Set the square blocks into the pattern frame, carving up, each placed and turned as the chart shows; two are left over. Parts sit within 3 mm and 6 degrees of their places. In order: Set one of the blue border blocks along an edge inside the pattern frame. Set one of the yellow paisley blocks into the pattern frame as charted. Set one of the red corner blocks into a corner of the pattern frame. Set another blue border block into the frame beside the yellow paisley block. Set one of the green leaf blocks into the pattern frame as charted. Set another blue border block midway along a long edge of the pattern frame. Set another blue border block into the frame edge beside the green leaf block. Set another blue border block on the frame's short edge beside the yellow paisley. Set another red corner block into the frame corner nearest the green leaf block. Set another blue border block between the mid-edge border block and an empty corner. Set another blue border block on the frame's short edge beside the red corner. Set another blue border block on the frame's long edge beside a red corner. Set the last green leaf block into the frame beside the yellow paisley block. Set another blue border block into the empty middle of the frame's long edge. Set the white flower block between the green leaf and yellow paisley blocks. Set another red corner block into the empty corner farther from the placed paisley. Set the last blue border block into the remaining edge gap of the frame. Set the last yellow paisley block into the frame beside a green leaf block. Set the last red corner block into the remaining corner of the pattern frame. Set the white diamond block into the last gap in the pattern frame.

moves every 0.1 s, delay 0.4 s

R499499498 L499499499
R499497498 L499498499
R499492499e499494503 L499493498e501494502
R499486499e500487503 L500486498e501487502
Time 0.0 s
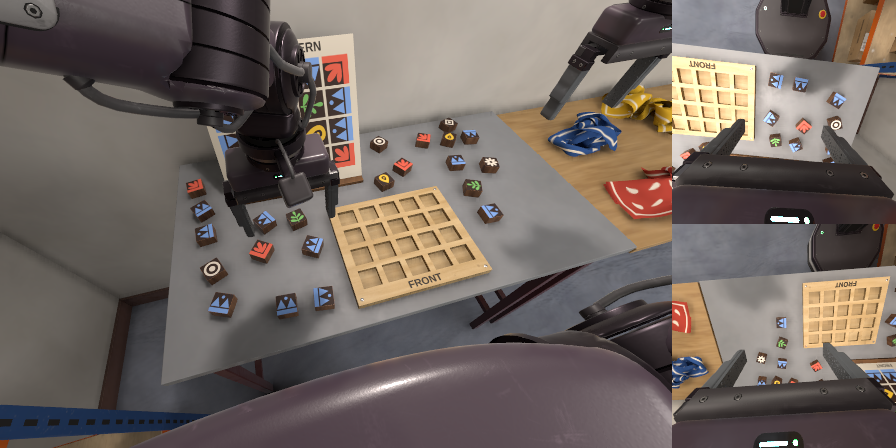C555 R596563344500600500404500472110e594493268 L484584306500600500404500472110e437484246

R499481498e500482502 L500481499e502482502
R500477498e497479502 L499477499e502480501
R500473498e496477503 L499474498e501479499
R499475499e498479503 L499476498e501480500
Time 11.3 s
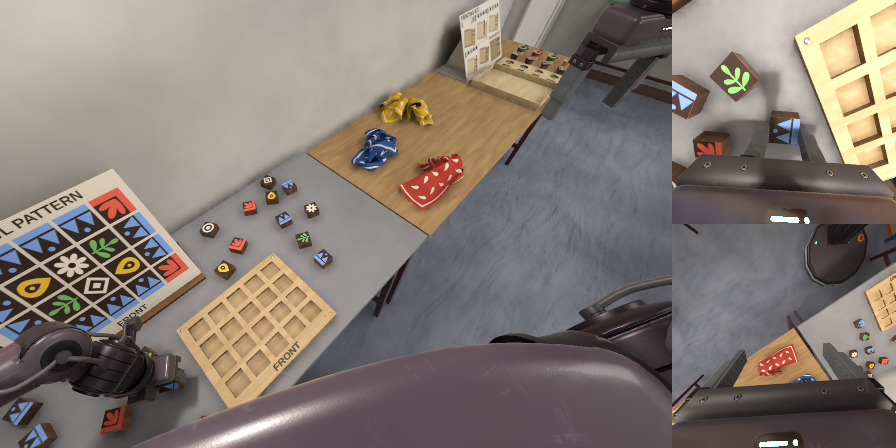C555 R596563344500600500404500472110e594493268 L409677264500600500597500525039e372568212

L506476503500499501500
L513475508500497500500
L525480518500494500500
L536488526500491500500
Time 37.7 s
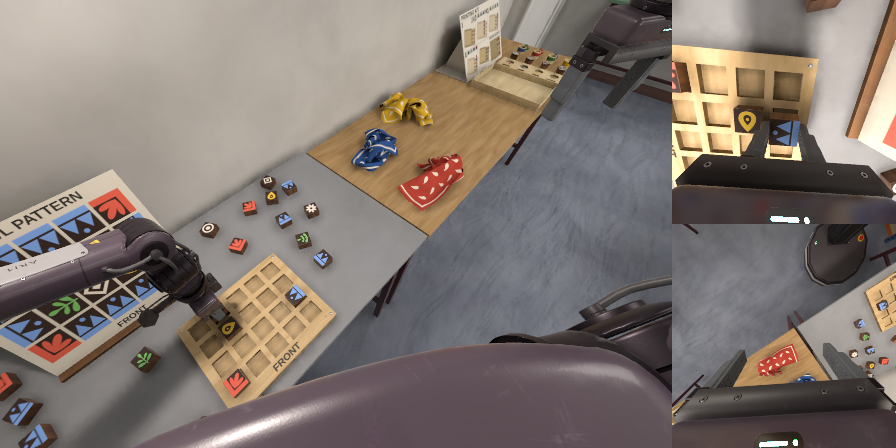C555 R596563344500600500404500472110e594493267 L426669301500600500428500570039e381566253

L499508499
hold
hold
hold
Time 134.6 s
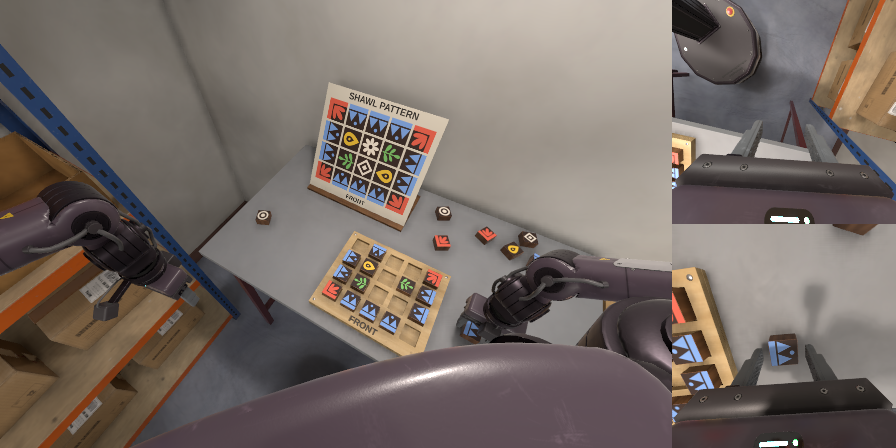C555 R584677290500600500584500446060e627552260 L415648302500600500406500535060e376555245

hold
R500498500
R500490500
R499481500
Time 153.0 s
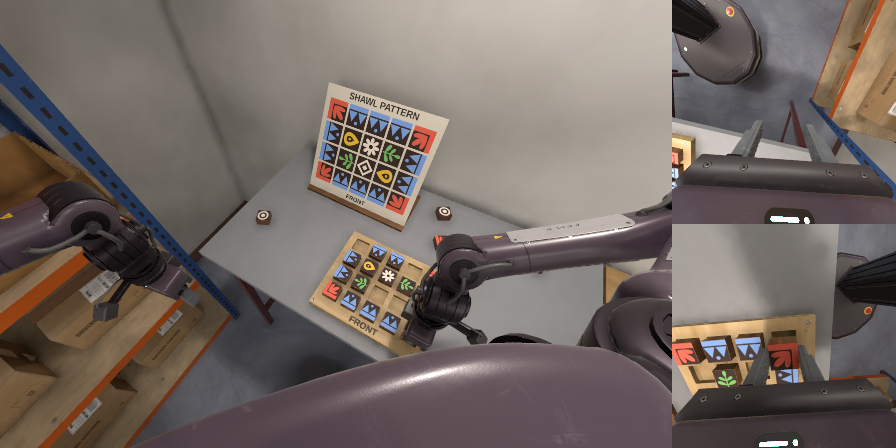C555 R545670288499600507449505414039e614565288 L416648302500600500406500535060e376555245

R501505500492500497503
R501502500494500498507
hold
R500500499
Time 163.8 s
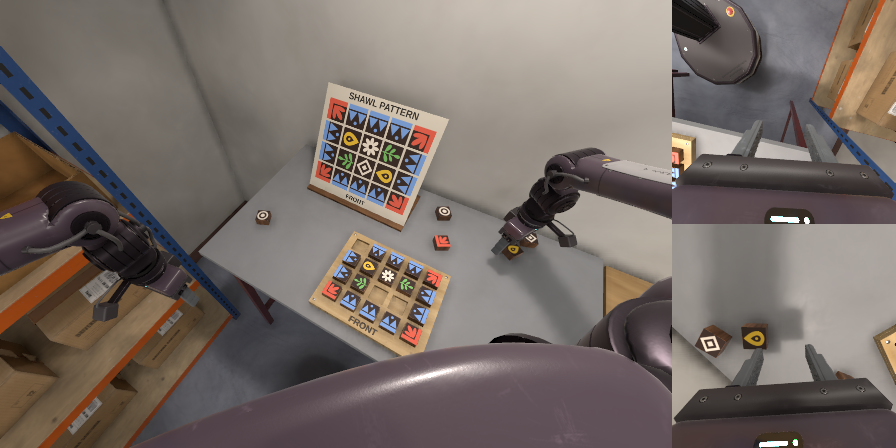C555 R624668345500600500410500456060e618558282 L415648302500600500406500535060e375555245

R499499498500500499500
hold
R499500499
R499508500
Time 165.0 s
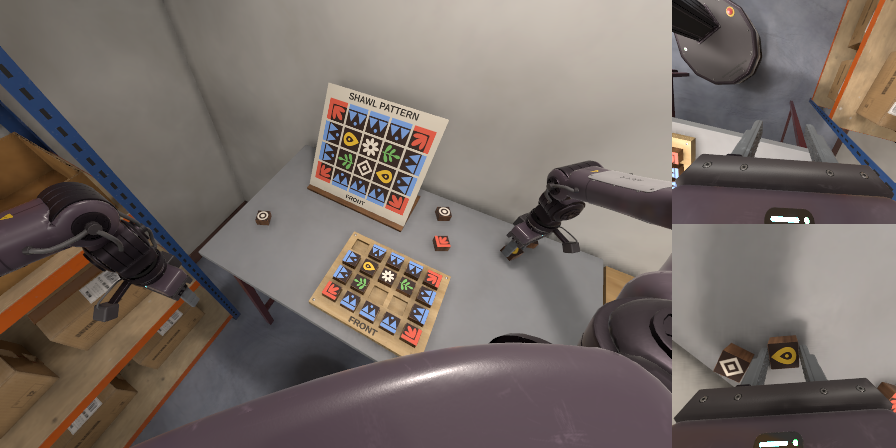C555 R631678347500600499408500461039e614563288 L415648302500600500406500535060e375555244

R498480499501499500500
R493474496501496500500
R484474491500490500500
R470480485499480500500
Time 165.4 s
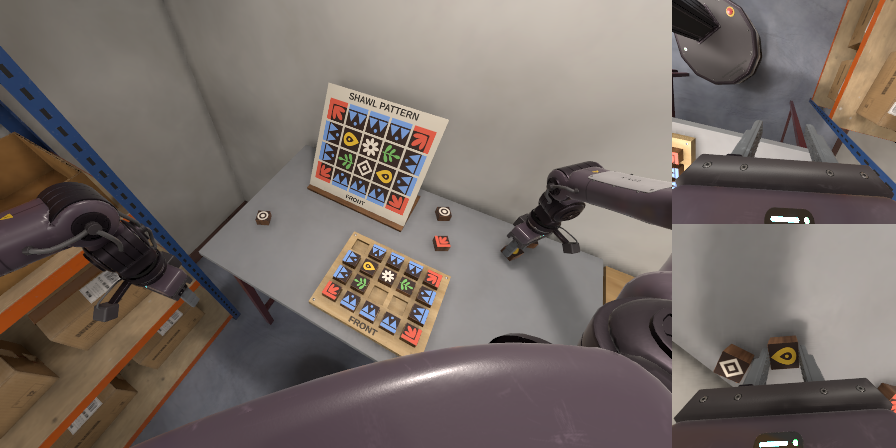C555 R631677347500600499408500461039e614563288 L415648302500600500406500535060e375555244

R457487480500470500500
R447493476500463500500
R441498472500458500500
R437500470499456501500
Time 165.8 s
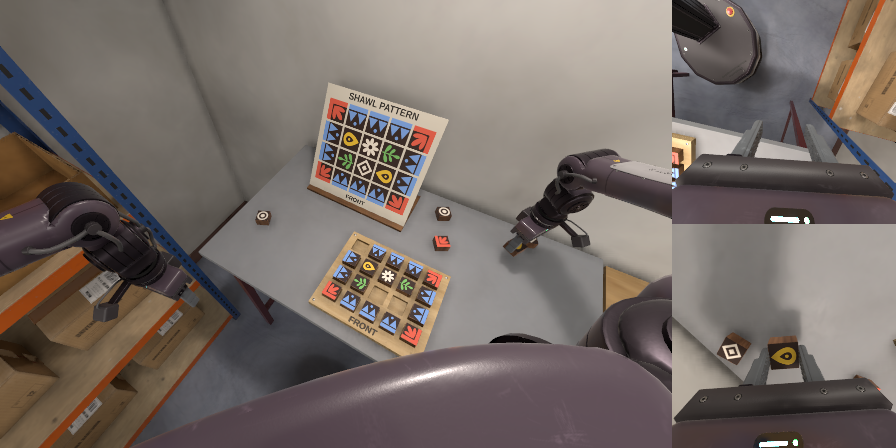C555 R623666344500600500416500446039e620557280 L415648302500600500406500535060e375555245

R437499470499457501500
R437499471500457500500
R437499471500456500500
R437499470499456501500e489506523
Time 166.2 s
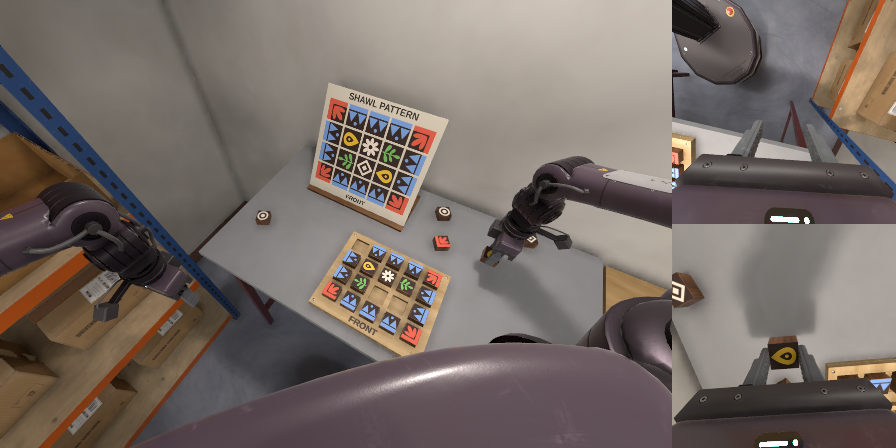C555 R598665332500600500463500407039e623555275 L415648302500600500406500535060e375555245

R438500471500457501500e485506528
R442500474500459500500e481508533
R447502474500463500500e475510535
R457504478500470500500
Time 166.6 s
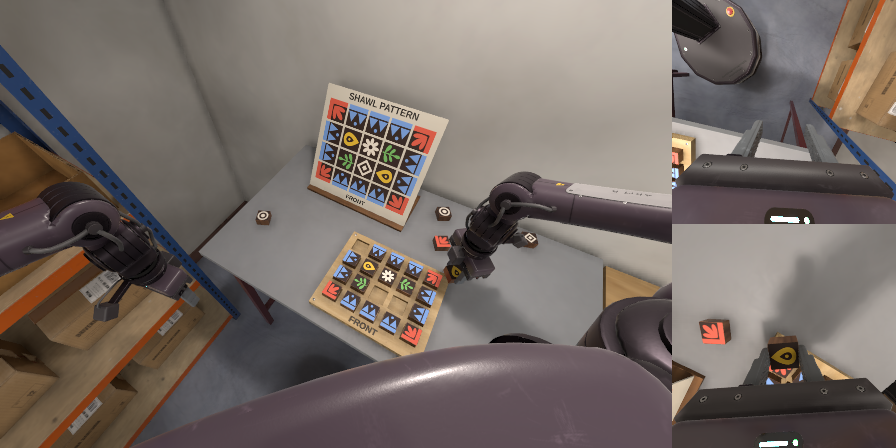C555 R574665321500600500522500402039e621556277 L415648302500600500406500535060e376555245

R466506484500476500500
R478506489500484501500
R487504493500491501500
R495501496500496500500
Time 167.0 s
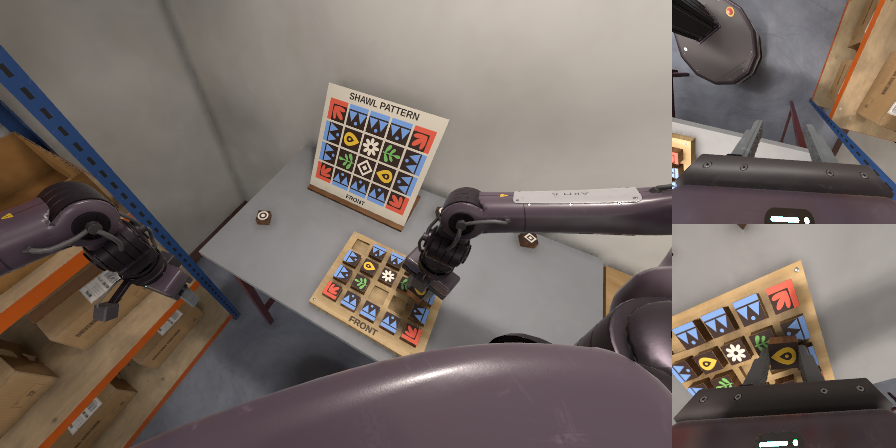C555 R550666310500600500573500432039e614560291 L416648302500600500406500535060e376555245

R499500498500499500500
hold
hold
hold
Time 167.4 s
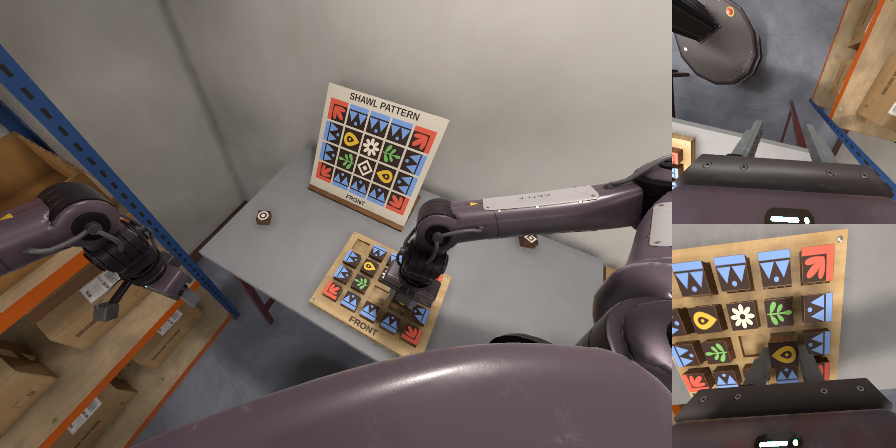C555 R541668306500600500586500450039e606563299 L416648302500600500406500535060e376555245

hold
R500504501507500502500
R499508501512500503500
R501509496509500502500
R502509494
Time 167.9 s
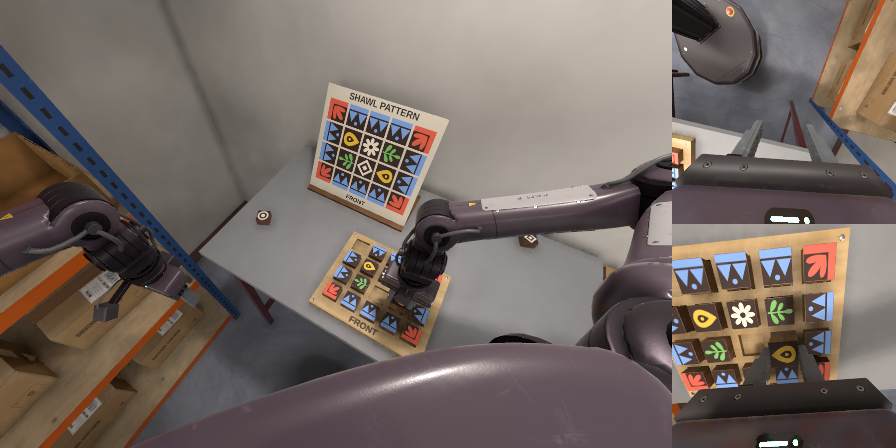C555 R541668306500600500586500449039e606563299 L416648302500600500406500535060e376555245

R501508497496500499500
R499506500491500498510
R499505500491500498503
R499503500495500498507
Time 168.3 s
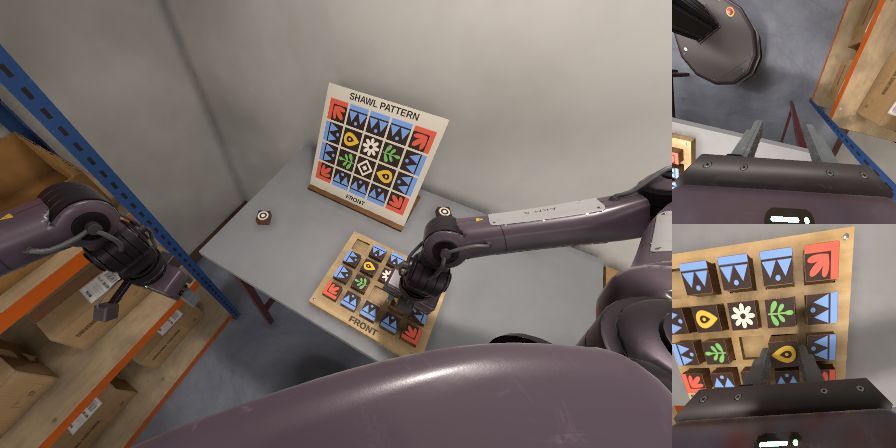C555 R541672306497599512586509450039e609565296 L415648302500600500406500535060e376555245

R500501499498500499500
R500498499
R501491500
R502484501
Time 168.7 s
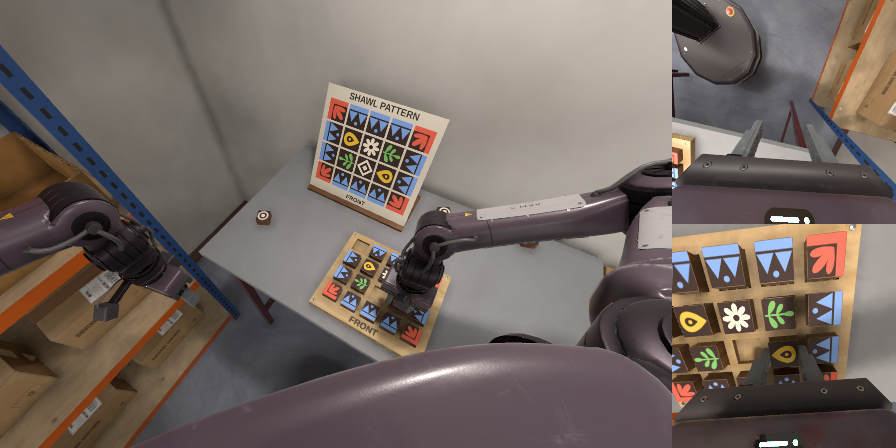C555 R541674306500600501586500449049e605566299 L416648302500600500406500535060e376555244

R505484505500498500500
R510488511500496500514
R520492524500493500500
R530495535500489500500
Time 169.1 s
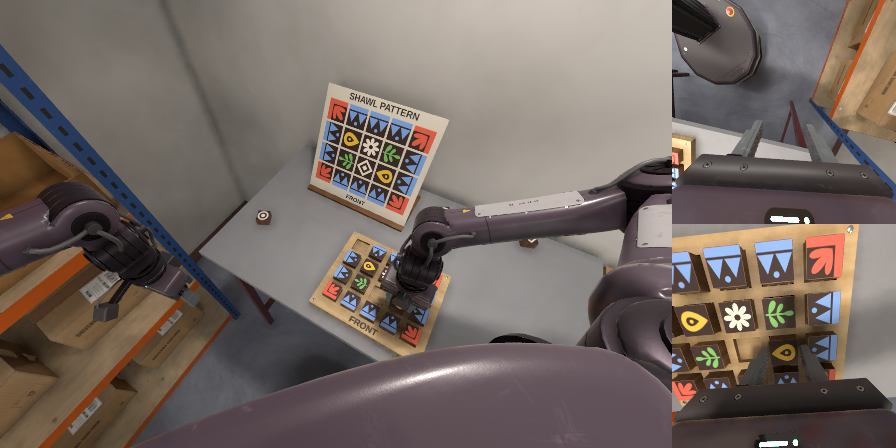C555 R541671306500600501586500449046e606565299 L416648302500600500406500535060e376555245

R538497544500486500500
R542499549500484500500e505492495
R543499552500483500500e500493501
R543499552500483500500e495496507
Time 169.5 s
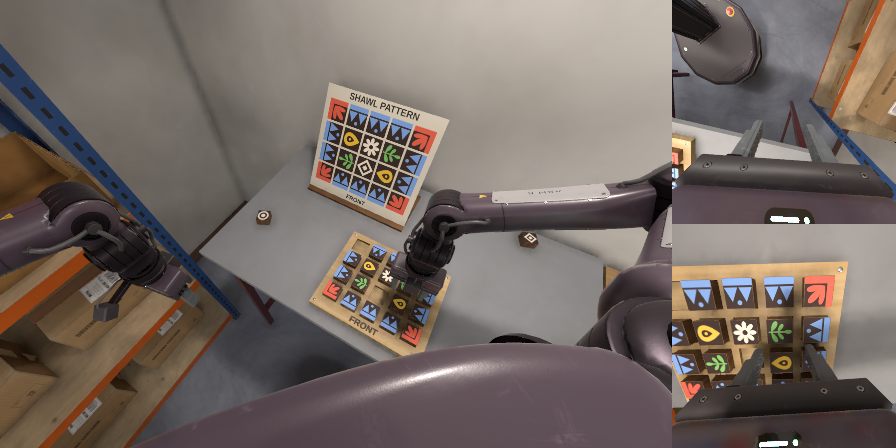C555 R549667317500600500591500459060e610561295 L416648302500600500406500535060e376555245

R540501547500485500500
R535502540500487500500
R525506529501490500500
R516510518501493499500
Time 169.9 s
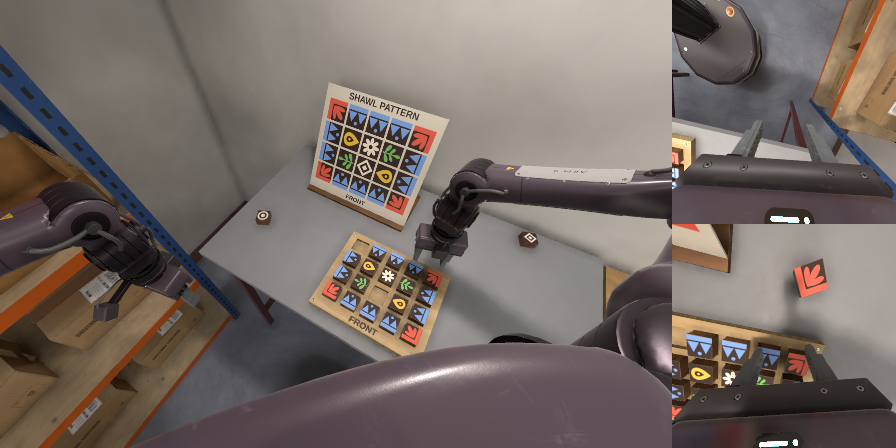C555 R568667339500600500599500483060e611558294 L415648302500600500406500535060e376555245

R507507508
hold
hold
R500499498
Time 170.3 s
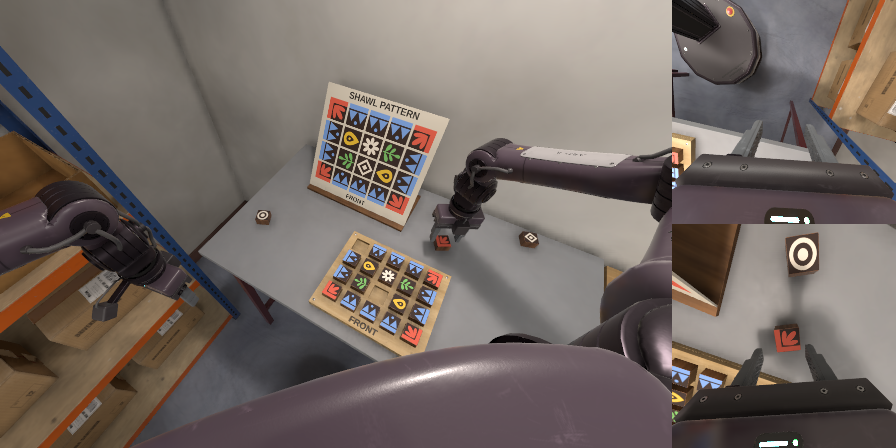C555 R579669352499600500600501498060e609558296 L415648302500600500406500535060e376555244

R500501498
R500508498
R499515498500500500473
R499515498
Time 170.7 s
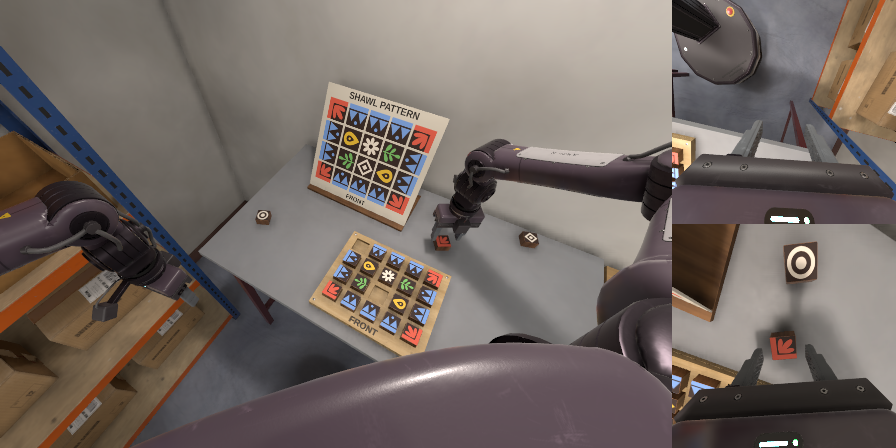C555 R580670354500600500600500499060e607559298 L416648302500600500406500535060e376555244

R499511499500500500469
hold
hold
hold
